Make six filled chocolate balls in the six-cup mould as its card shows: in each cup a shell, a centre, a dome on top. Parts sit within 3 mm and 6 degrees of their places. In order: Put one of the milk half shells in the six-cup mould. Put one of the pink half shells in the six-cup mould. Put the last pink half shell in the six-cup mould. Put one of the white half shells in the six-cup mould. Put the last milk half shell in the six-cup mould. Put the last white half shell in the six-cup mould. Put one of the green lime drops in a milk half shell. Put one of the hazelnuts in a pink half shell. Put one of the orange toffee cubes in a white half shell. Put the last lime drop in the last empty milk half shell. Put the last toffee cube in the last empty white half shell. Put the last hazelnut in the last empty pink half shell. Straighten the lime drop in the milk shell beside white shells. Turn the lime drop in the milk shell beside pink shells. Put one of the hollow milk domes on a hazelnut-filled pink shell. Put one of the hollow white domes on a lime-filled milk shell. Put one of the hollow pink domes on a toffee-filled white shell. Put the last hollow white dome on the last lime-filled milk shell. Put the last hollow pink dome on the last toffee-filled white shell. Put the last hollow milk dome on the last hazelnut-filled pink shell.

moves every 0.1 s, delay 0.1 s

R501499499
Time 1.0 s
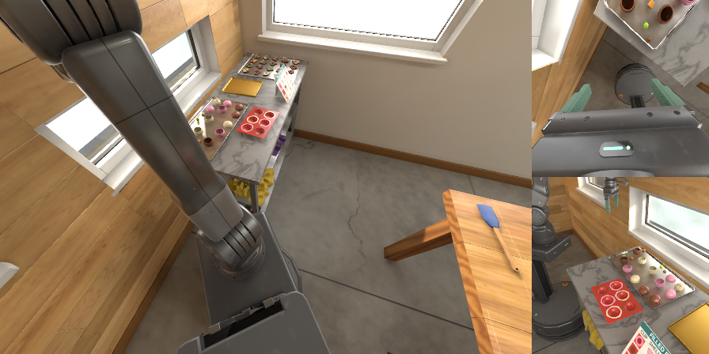C556 R406609371500600500593500537110e457510306

B502503497
B506510488
B513520477
B520530466
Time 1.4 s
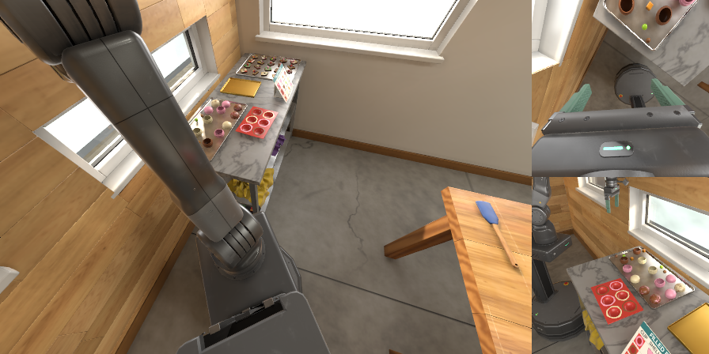C556 R405608371500600500593500537110e457510305

R498501501 B526538457
B530544449
B534548443
B536551439
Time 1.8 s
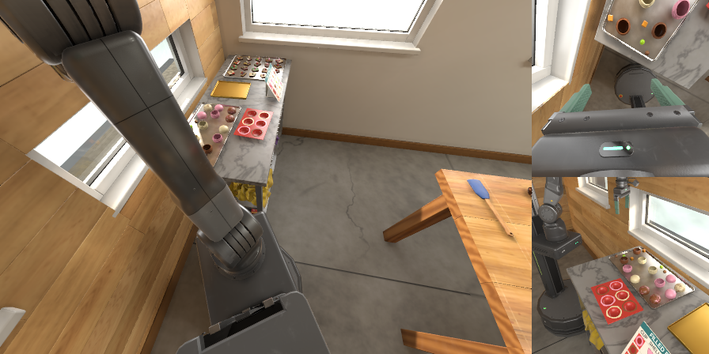C556 R406609371500600500593500537110e459510304

B537552438
B537552439
B535549442
B531544447
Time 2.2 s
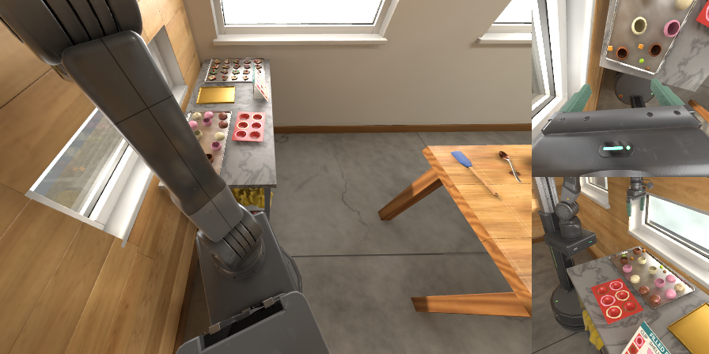C556 R406609371500600500593500537110e458510306

B526538454
B521531463
B515523473
B509513485
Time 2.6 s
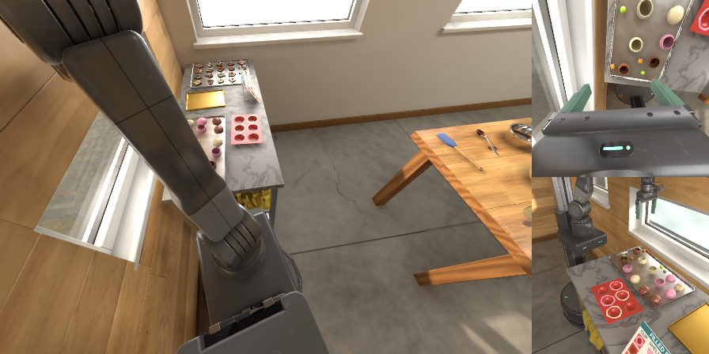C556 R406609371500600500593500537110e459510305

hold
R502499499
hold
hold
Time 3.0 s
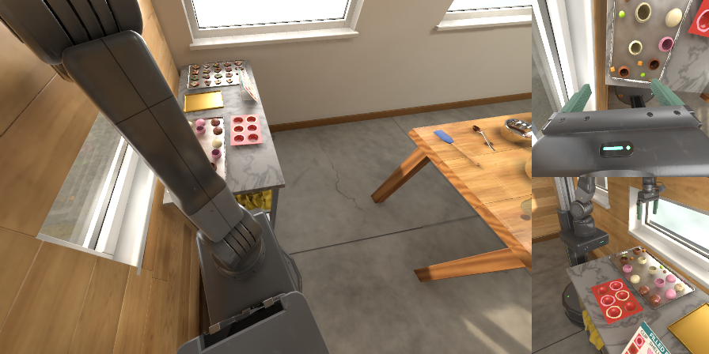C556 R406609371500600500593500537110e457510305

hold
hold
hold
R502505497500500500460
R504512495500500500460
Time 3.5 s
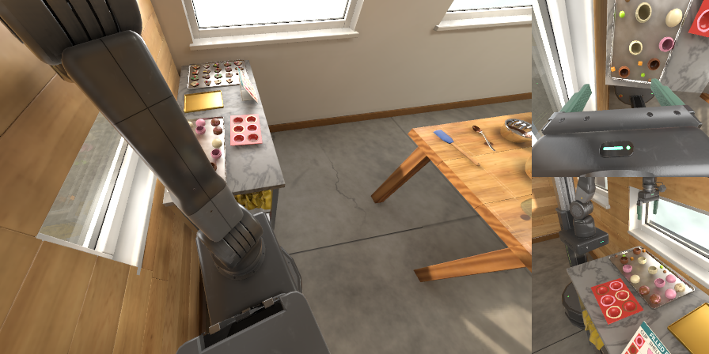C556 R406609371500600500593500537110e457510306

R506522491500499500460
R508531488500498501460
R510539485500496501475
R510544484500495500500
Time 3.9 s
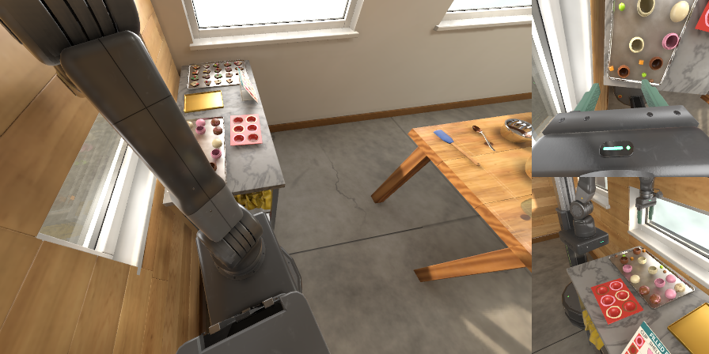C556 R408618368500600500592500539069e456510306

R510547484500495500500
R509548486500495500500
R508546489500495500500
R506544491500495500500
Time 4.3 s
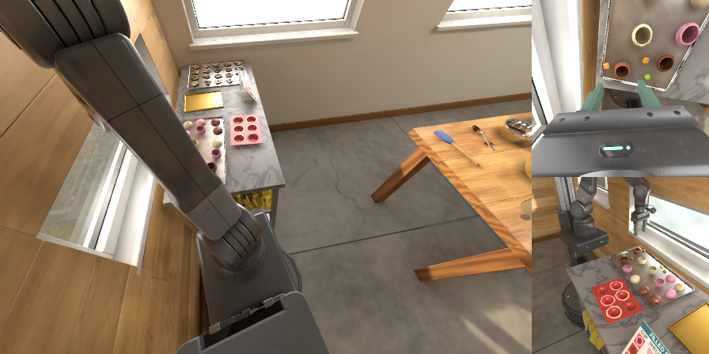C556 R412639361500600500589500546062e449513310

R505537494501496500500
R503529496501497501500
R502519498
R501512499500500500500
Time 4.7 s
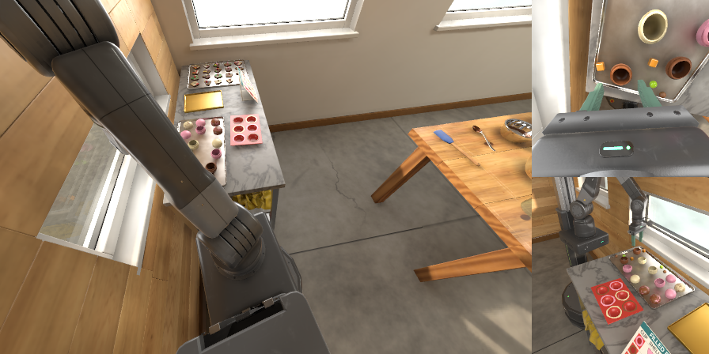C556 R414656358500600500586500551062e440519317

hold
R500501500
hold
hold
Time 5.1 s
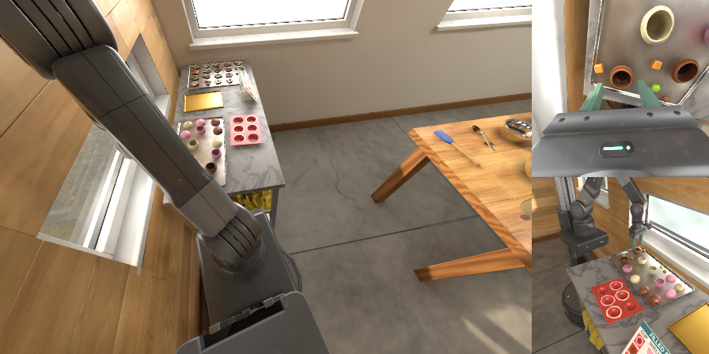C556 R414660358500600500586500551062e438520319

R501499499
hold
R502499499
R502499499
hold
R501499499
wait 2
R501505501
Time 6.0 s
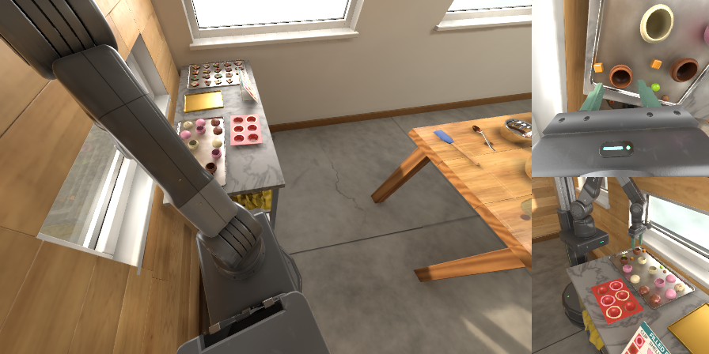C556 R414659358500600500586500551062e438520318

R502510502
R502513501
R501514500
R501511500
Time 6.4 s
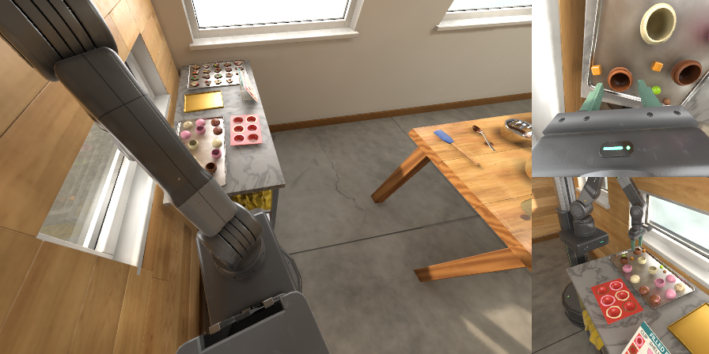C556 R414663359500600500586500551062e435522321

R501507500
hold
hold
hold
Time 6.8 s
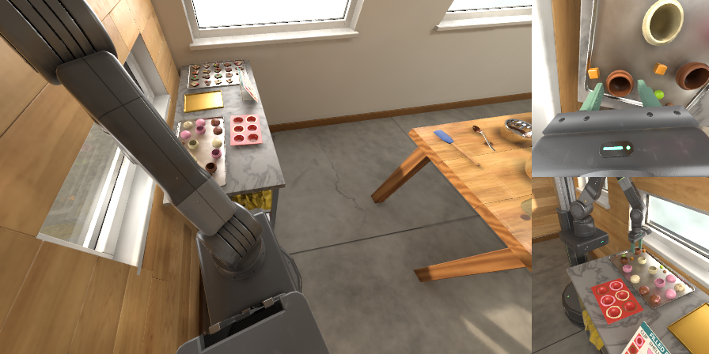C556 R414667359500600500586500551062e433525323

R500499499500500500485
hold
hold
hold
hold
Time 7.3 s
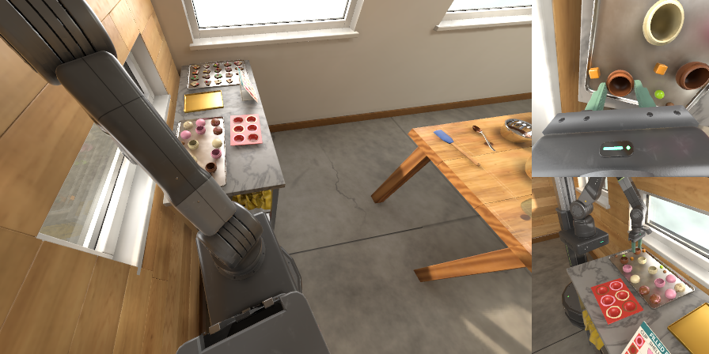C556 R414667359500600500586500551050e433525323

hold
R501496500500500500497
R501490500
R503481501
R506471503
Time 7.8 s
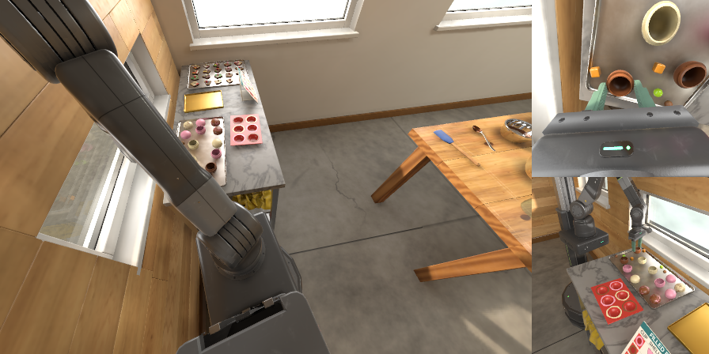C556 R414664359500600500586500551049e434523322

R514469511
R526476523
R534486532
R538494534
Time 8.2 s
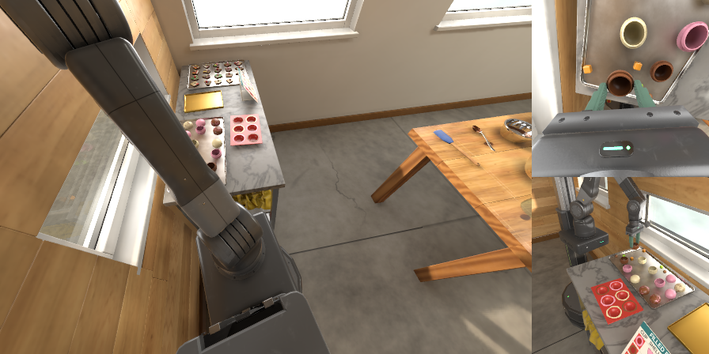C556 R422652366500600500586500551049e445517319

R539498534
R539500535
R539500535
R539500535
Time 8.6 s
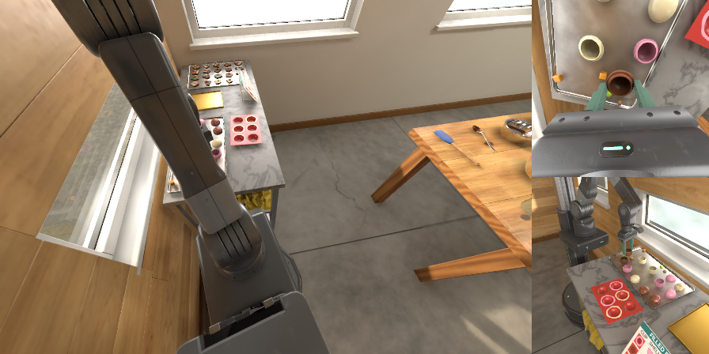C556 R439652382500600500586500551049e453518327

R538500534
R538500534
R539499534
R539499534
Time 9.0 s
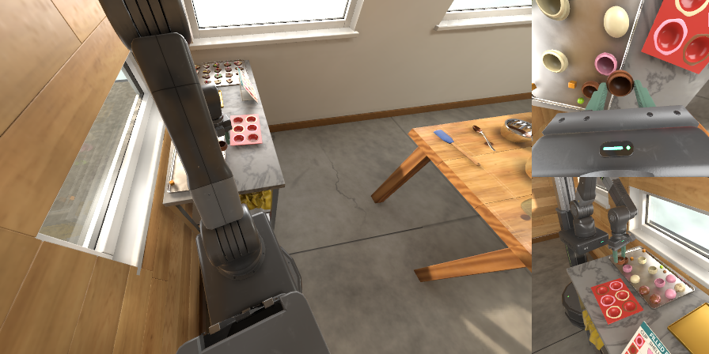C556 R456652397500600500586500551049e460521337

R538500534
R538500534
R537500533
R535501532
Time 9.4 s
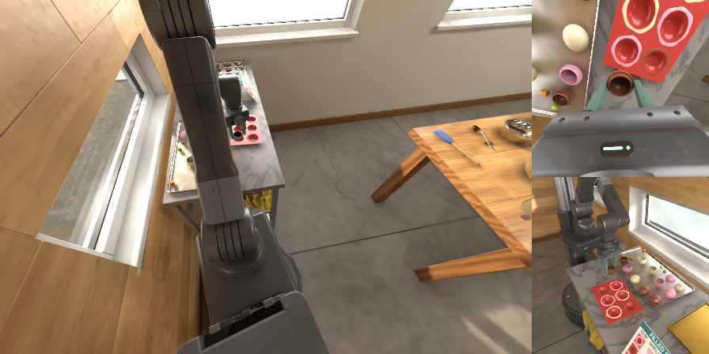C556 R473652412500600499586500551049e468526347

R531504528
R524508522
R515510513
R507510505
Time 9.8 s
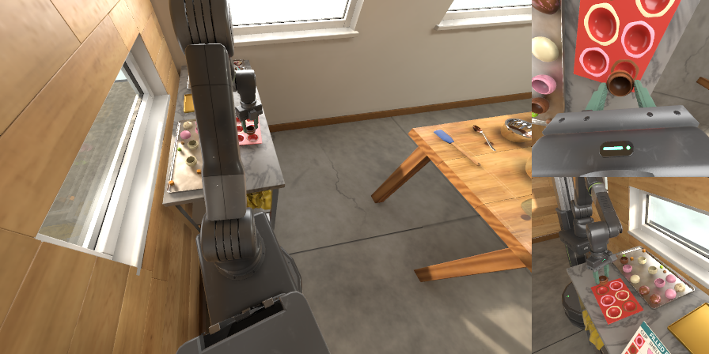C556 R485655424500600499586500551049e474532356

R502507501
R500503499
hold
hold
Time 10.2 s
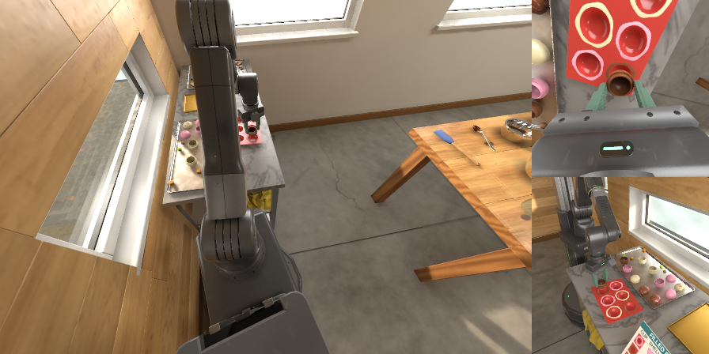C556 R486658425500600500586500551049e475535358

hold
R499499499
R498499499
hold
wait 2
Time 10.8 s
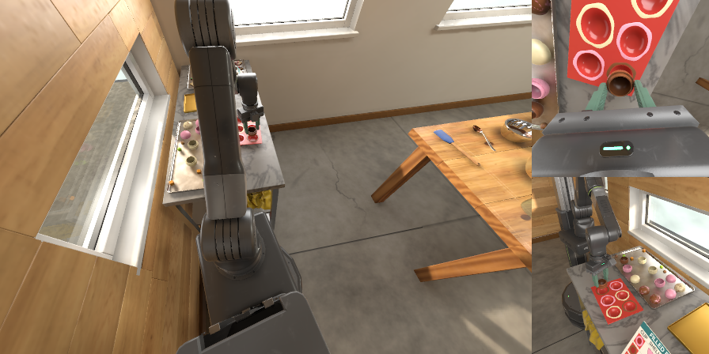C556 R486658425500600500586500551049e475535358

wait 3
R501503499
R503508498
R502513498
R501514499
R500513499
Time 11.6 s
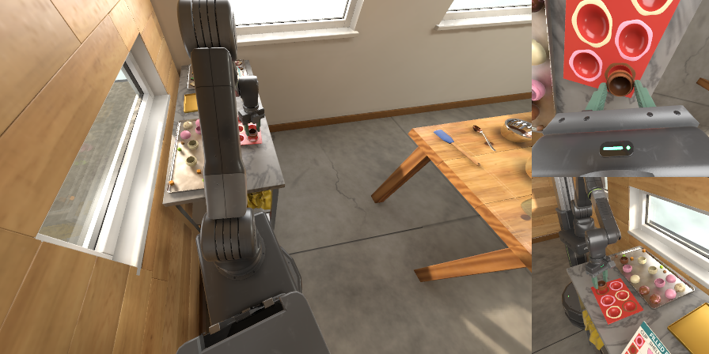C556 R487661425500600500586500551049e475536360

R500511499
R499508499
R499505499
hold
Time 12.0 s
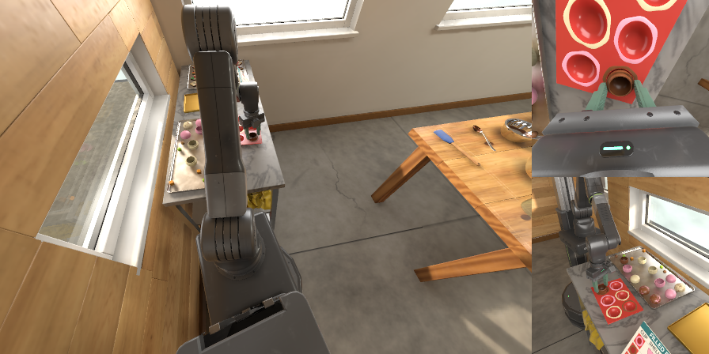C556 R487666424500600500586500551049e475539363

hold
R500499499
hold
R500499499500500500513
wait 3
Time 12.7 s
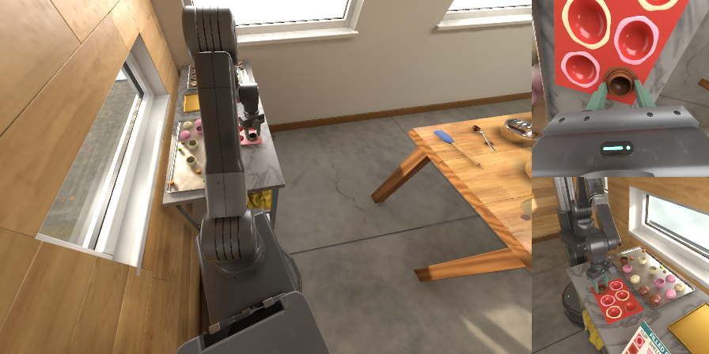C556 R487667424500600500586500551049e475540363

hold
hold
R500498499
R500494499
R499487498
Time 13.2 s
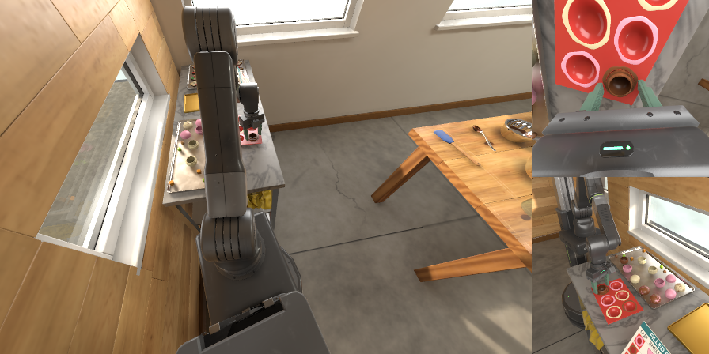C556 R487667424500600500586500551062e475540363

R495478496
R488473491
R475478483
R464487475
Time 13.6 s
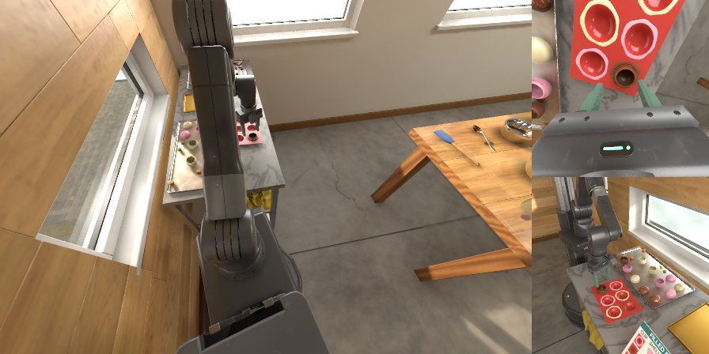C556 R483657422500600500586500551062e474534358

R459494472
R458497472
R457499472
R458500472
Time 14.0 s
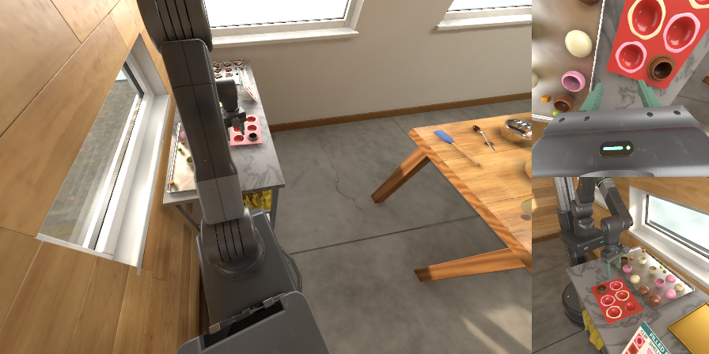C556 R465655410501600500586500551062e466528349

R460501472
R463502475
R471506480
R479510485
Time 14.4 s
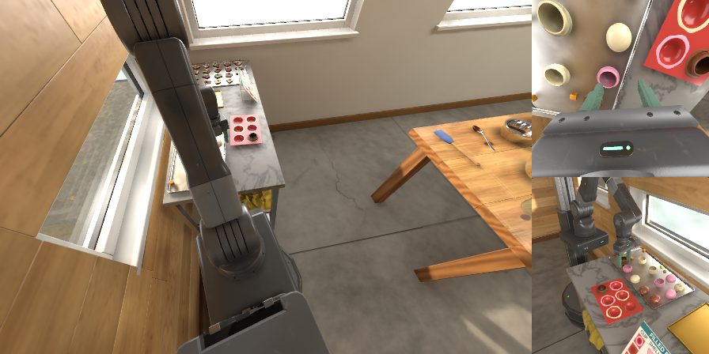C556 R448656399501600500586499551062e457525342

R489511491
R496508496500500501500
R500504499
hold
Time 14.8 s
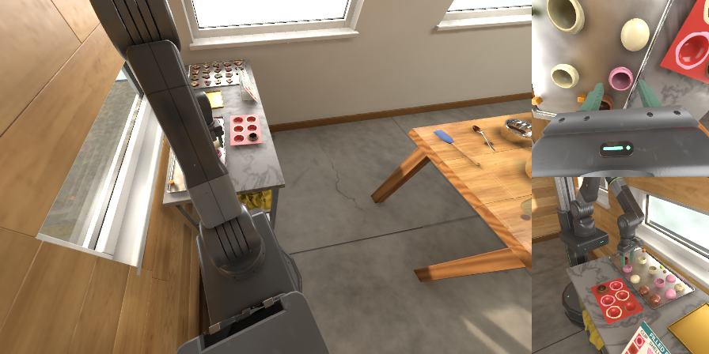C556 R443660396500600500586500551062e452527342

hold
R500500499
hold
R501504500
R501509500
R501513500
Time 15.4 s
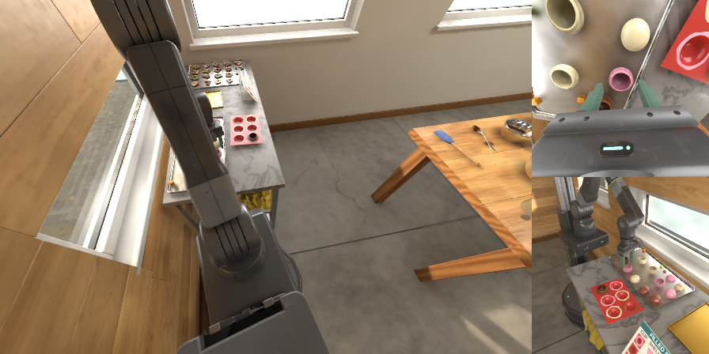C556 R444661396500600500586500551062e452527343

R501513499
R501510499
R500506499
hold
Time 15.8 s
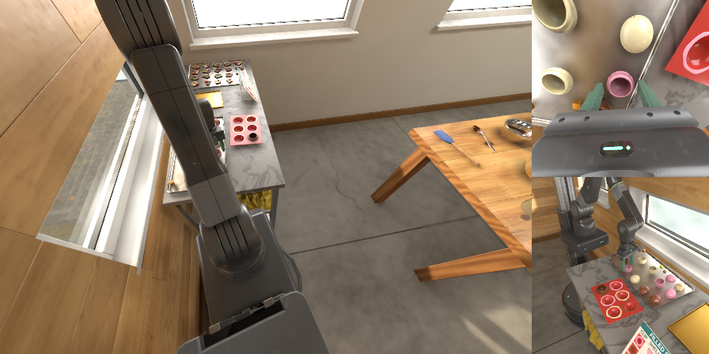C556 R444667397500600500586500551062e451530347

hold
hold
R501499499500500500484
hold
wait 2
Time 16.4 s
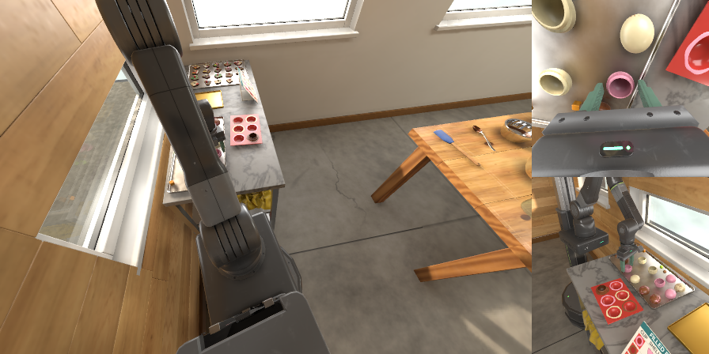C556 R444667396500600500586500551062e450531347

hold
hold
R500497500
R500492500
R501483500
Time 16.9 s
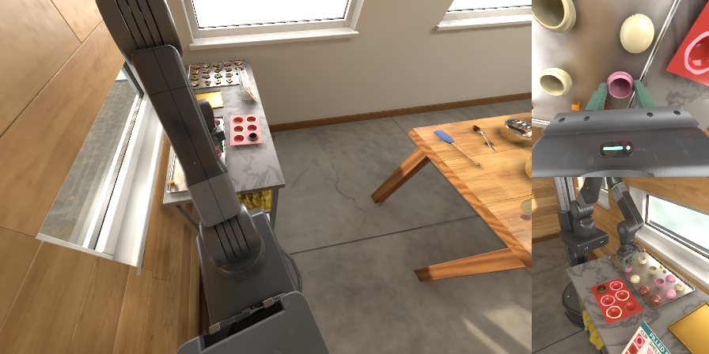C556 R444667396500600500586500551049e450530347

R503473502
R510471510
R521476522
R530484531
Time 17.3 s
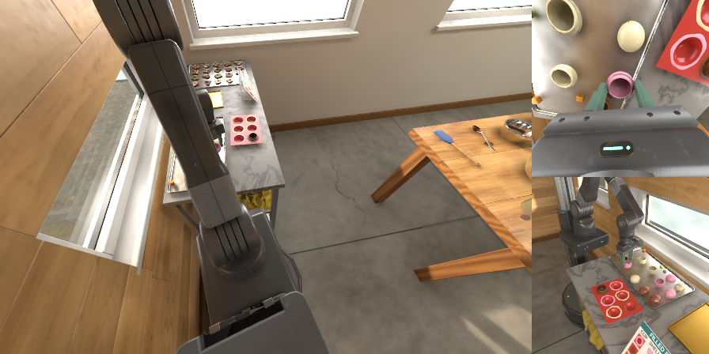C556 R446657399500600500586500551049e455526342

R533493534
R533499533
R531502531
R526504527
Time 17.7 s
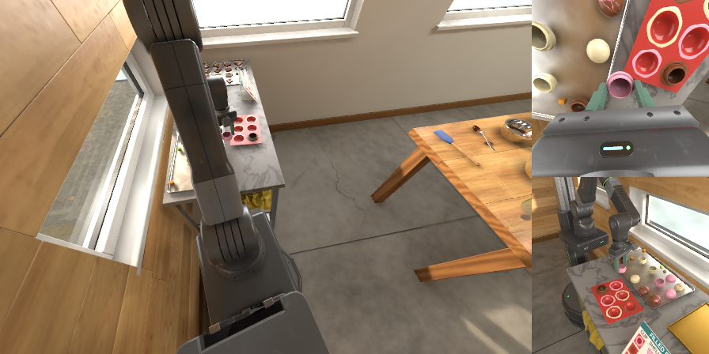C556 R459653413500600499586501551049e462528348

R519508520
R512510512
R506510505
R501507501
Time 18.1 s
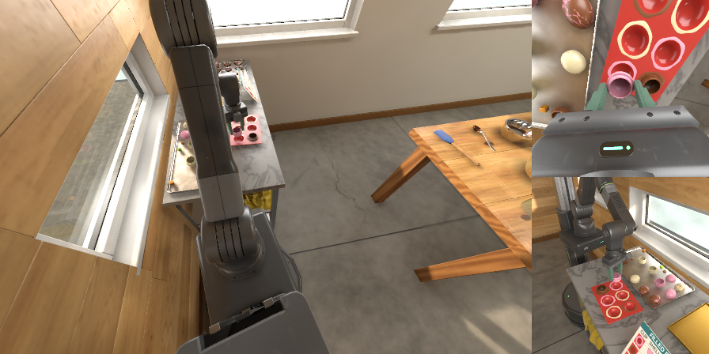C556 R468657422500600499586501551049e466534356

hold
hold
hold
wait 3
R500504498
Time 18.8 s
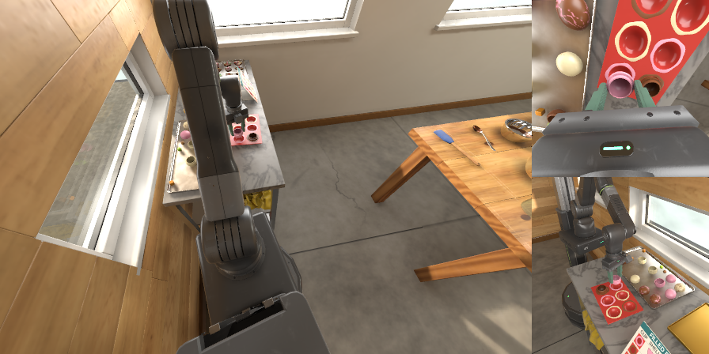C556 R468659423500600500586500551049e466535357

R500508498
R500512499
R500513499
R500512499
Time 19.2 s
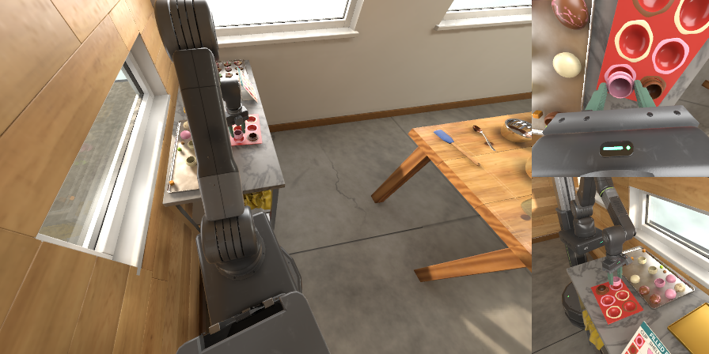C556 R468662423500600500586500551049e465537359

R500510499
R500507499
R500505499
hold
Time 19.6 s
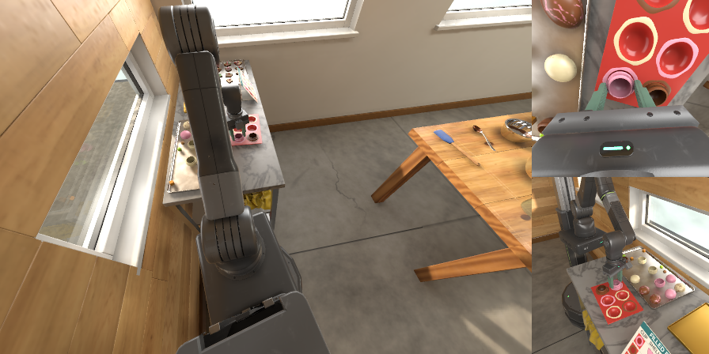C556 R468667423500600500586500551049e465539361

hold
hold
R500499499500500500513
hold
hold
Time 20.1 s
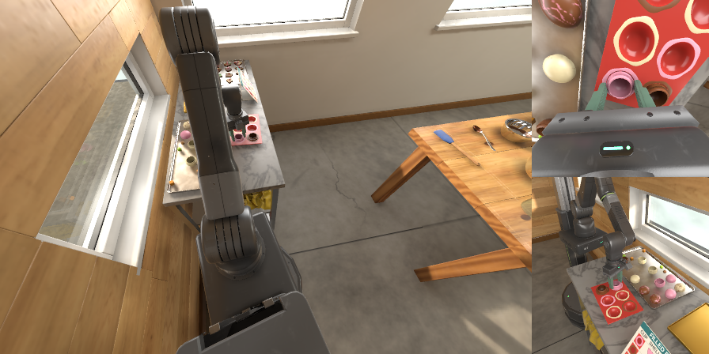C556 R468668423500600500586500551049e465540362

hold
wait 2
R500496499
R500490499
R497482500
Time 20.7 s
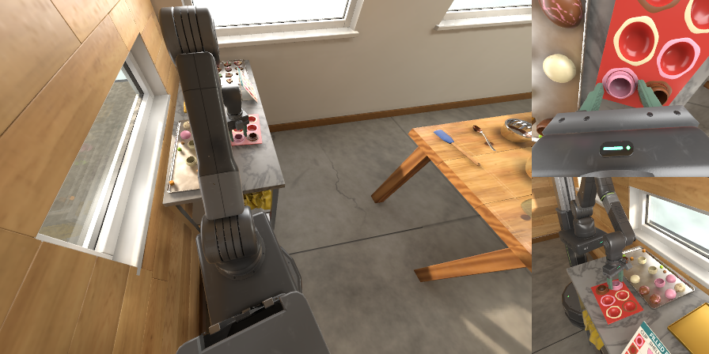C556 R468667423500600500586500551062e465539361

R491474502
R479473505
R464480510
R454490513
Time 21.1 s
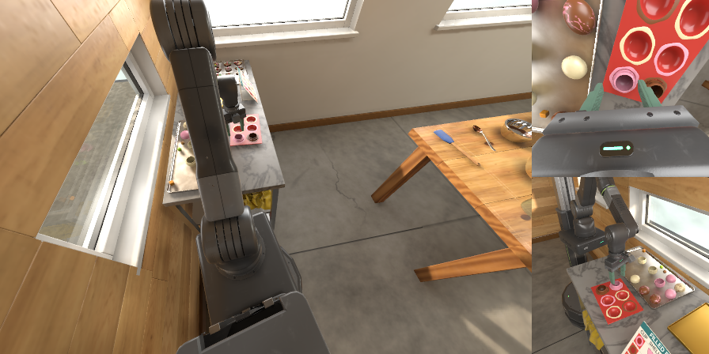C556 R464658424500600500586500551062e463535357

R450496514
R450499513
R451499513
R452500513
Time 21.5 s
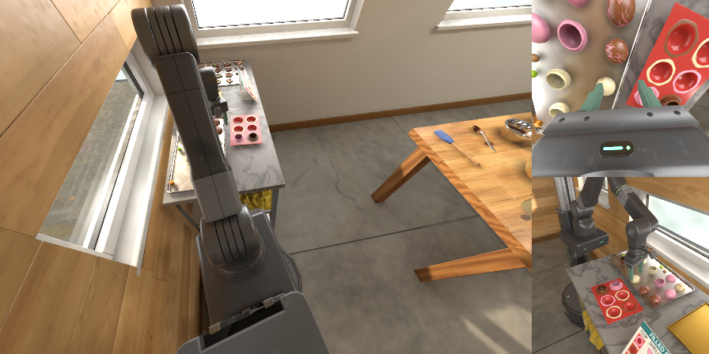C556 R443655430500600500586500551062e453539358

R454501513
R460504511
R469508508
R480510505
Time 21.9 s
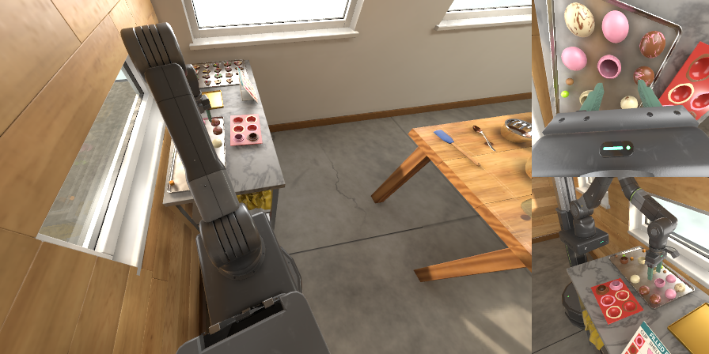C556 R423656436500600499586500551062e443547361

R491510503
R498507501
hold
hold
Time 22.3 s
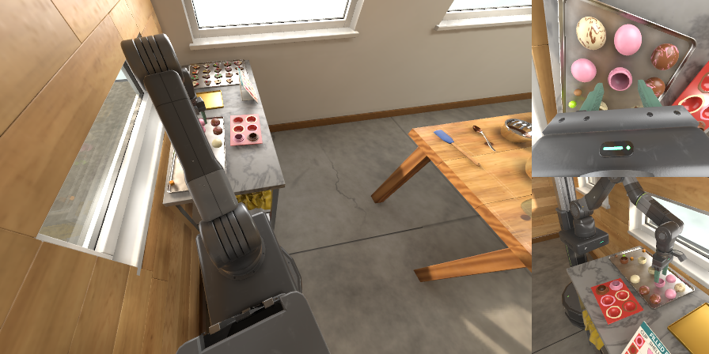C556 R417660438500600500586500551062e439552363

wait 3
R501500499
hold
hold
R501499499
hold
hold
R500504499
